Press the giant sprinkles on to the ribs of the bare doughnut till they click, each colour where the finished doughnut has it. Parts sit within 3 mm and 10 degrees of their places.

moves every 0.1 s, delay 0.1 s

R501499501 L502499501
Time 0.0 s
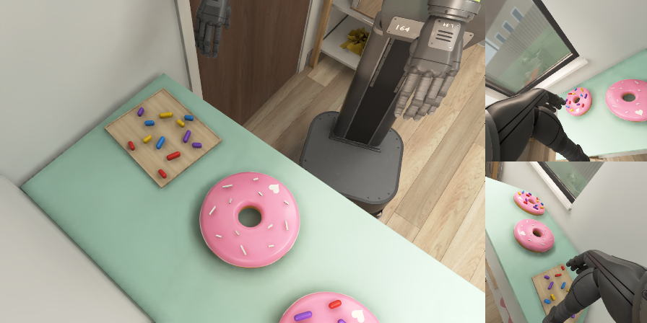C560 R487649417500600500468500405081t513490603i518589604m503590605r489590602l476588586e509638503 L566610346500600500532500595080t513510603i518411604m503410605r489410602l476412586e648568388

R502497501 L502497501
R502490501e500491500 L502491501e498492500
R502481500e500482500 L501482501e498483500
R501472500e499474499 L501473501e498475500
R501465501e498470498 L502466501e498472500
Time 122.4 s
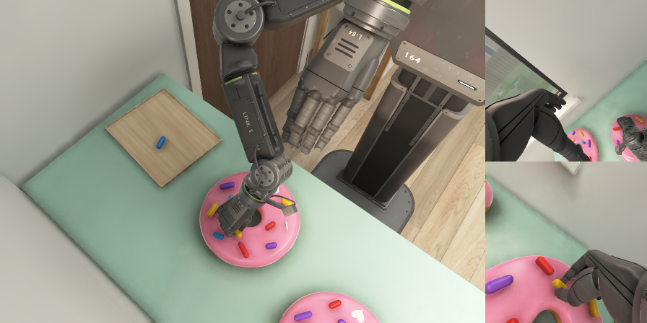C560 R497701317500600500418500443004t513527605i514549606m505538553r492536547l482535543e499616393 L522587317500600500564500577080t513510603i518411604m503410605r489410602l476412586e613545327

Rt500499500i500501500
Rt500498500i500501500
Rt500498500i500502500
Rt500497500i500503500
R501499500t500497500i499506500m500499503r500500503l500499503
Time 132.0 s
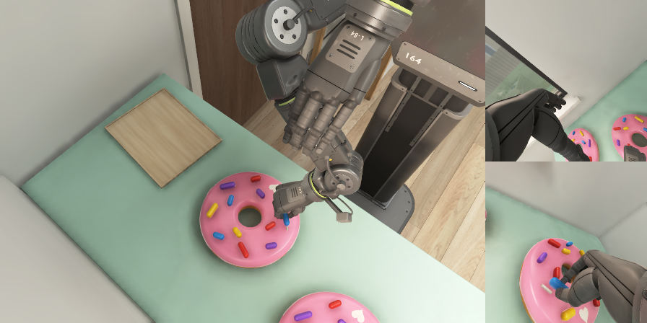C560 R526696323500600500401500487003t513528604i513548605m506538552r492536548l482534543e513602369 L522587316500600500564500577080t513510603i518411604m503410605r489410602l476412586e613546328

hold
hold
hold
hold
hold
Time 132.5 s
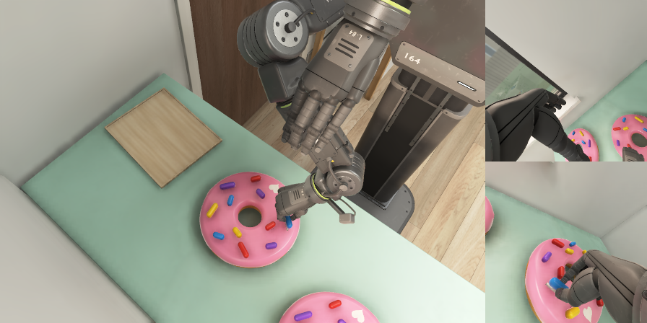C560 R527696323500600500401500487003t513528604i513548605m506538552r492536548l482534543e513603369 L522587317500600500564500577080t513510603i518411604m503410605r489410602l476412586e613546328

hold
R500500501
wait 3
R501504499500502501500
R501508497500504501500
R501510497500504500500
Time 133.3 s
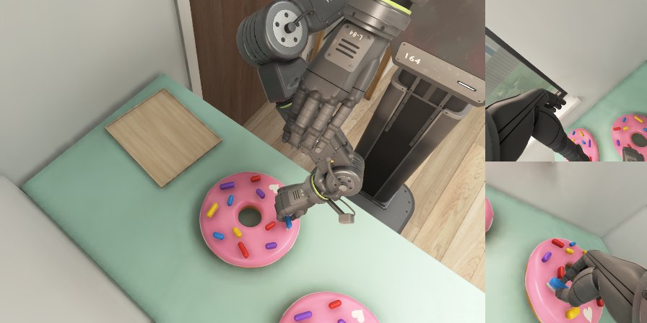C560 R527697323500600500401500488003t513528604i513548605m506538552r492536548l482534543e514604369 L522587317500600500564500577080t513510603i518411604m503410605r489410602l476412586e613546328

R501509497500503500500t503513496i502489496l500501499
R501508499
R501507500
hold
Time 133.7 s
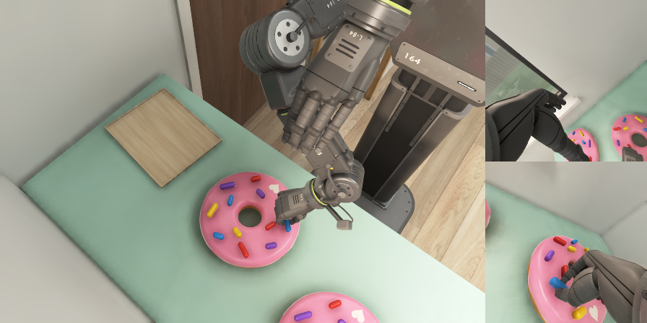C560 R527700322500600500400500491003t514528605i514548605m506538552r492536547l481535543e514607368 L522587317500600500564500577080t513510603i518411604m503410605r489410602l476412586e613546328

hold
hold
hold
R501502501t502515495i502487495
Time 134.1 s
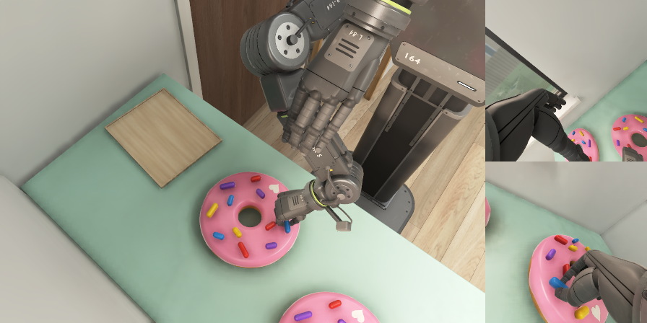C560 R526701322500600500400500491003t514528604i514548605m506538552r492536547l481535542e514607368 L522587317500600500564500577080t513510603i518411604m503410605r489410602l476412586e613546328

R501505501t503522491i504480491m500500501l500500501
R501507501t503523490i504478490
R501508501t503524490
R501508501i505477489l501500500
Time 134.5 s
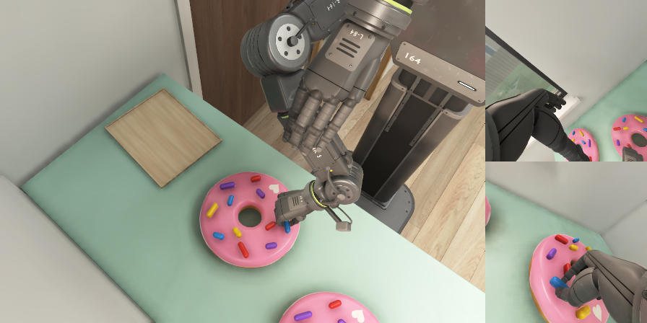C560 R527702322500600499400500491002t513529604i513548605m506538553r492536547l481535543e515608368 L522587317500600500564500577080t513510603i518411604m503410605r489410602l476412586e613546328

hold
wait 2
R500501501t501512496i502488496
R500497501t500501500i500500501
R500495501t500499500i500501500
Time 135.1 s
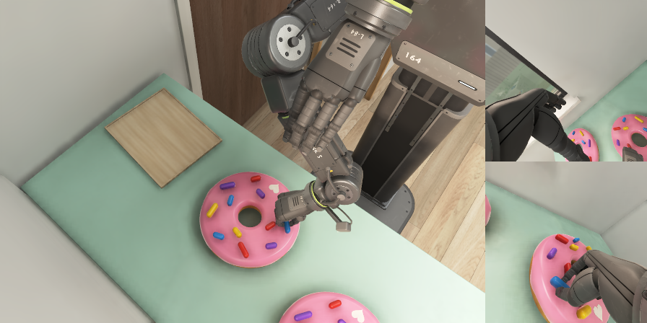C560 R527702322500600499400500491002t513529604i513549606m506538553r492536547l482535543e514608368 L522587317500600500564500577080t513510603i518411604m503410605r489410602l476412586e613546327

R501493501501499500500t500499500i500501500
R501485503500495500500t500499499i500502499e497486503
R501476507500490500500t500502499i500499499e494476508 Le499497499
R501470515500485500500t500496500i499505500m500500501r500500501l500500501
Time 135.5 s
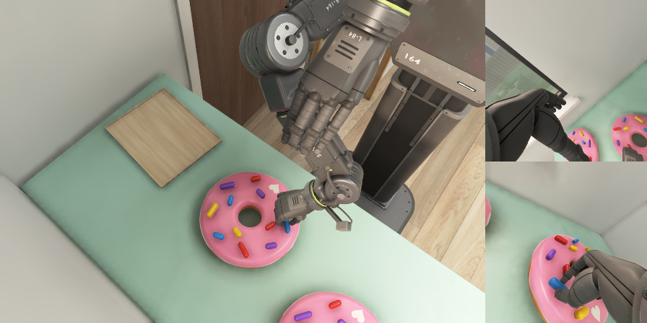C560 R526699322500600500401500488005t513527604i513551606m506538553r492536547l482535543e513604369 L522587316500600500564500577080t513510603i518411604m503410605r489410602l476412586e613545327

R500470524500482500500t500490501i499511500m500498503l500498502
R500473533500480500500t500486501i500515500m500497504r500498505l501497503
R500479539500480500500t500490500m500499505r500499504l500499503
R499485543501480500500m500500505r500499502l500500503
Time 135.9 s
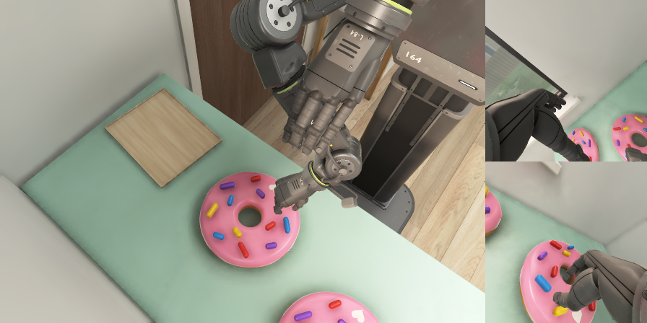C560 R526690330500600500405500469020t513516605i513563605m506536557r492534551l482533546e508595377 L522587317500600500564500577080t513510603i518411604m503410605r489410602l476412586e613545327

R500488544501480500500m499501504r500500502l500499502e483482534
R500491543501481500500l501499502
R500492538500483500500m500500502e484492536
R501495526500488500500r500500502l500500501e487498528
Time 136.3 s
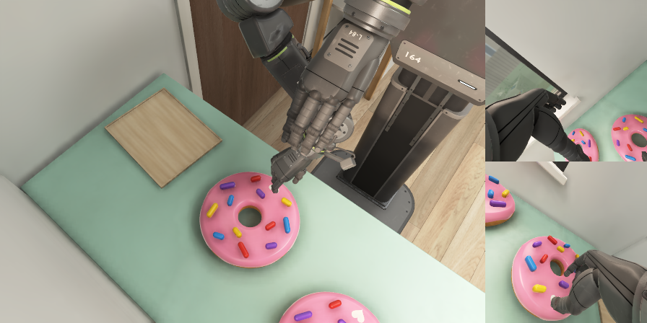C560 R525686345500600500415500447025t513513604i513566605m505536562r492534553l482532549e502590388 L522587317500600500564500577080t513510603i518411604m503410605r489410602l476412586e613545327

Rl500500501e492500516
R502499506
Rr500500501
hold
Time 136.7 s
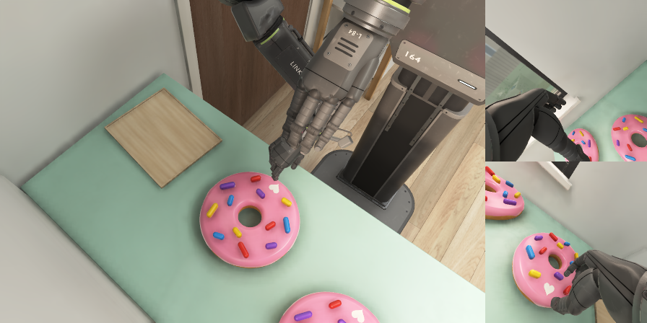C560 R525686348500600500418500442025t513513604i513566605m505536563r492534555l482532550e500590392 L522587317500600500564500577080t513510603i518411604m503410605r489410602l476412586e613545327

hold
hold
hold
hold
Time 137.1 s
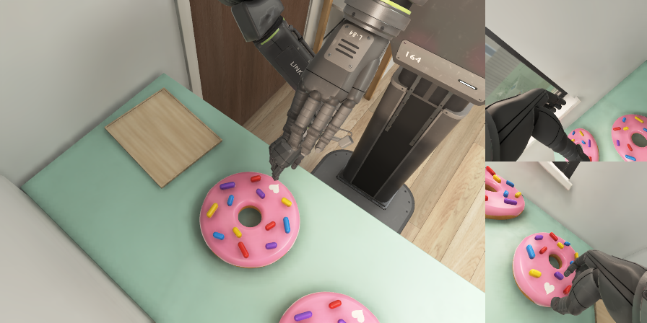C560 R526686349500600500418500442025t513513604i513566605m505536563r492534555l482532550e500590392 L522587317500600500564500577080t513510603i518411604m503410605r489410602l476412586e613545327

hold
hold
hold
hold
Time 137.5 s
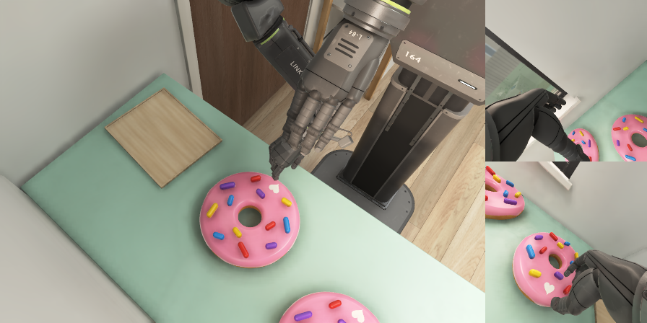C560 R526686348500600500418500442025t513513604i513566605m505536563r492534555l482532550e500590392 L522587317500600500564500577080t513510603i518411604m503410605r489410602l476412586e613545327

hold
hold
hold
hold
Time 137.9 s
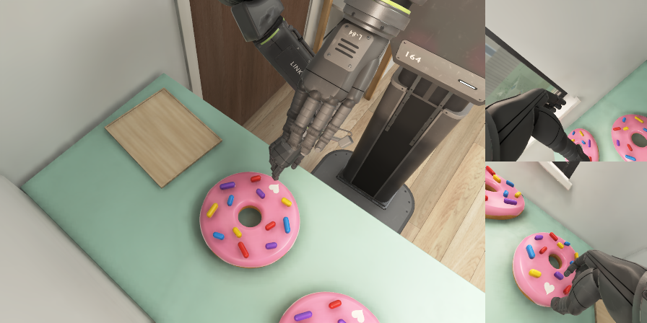C560 R526686348500600500418500442025t513513604i513566605m505536563r492534555l482532550e500590392 L522587317500600500564500577080t513510603i518411604m503410605r489410602l476412586e613545327

done
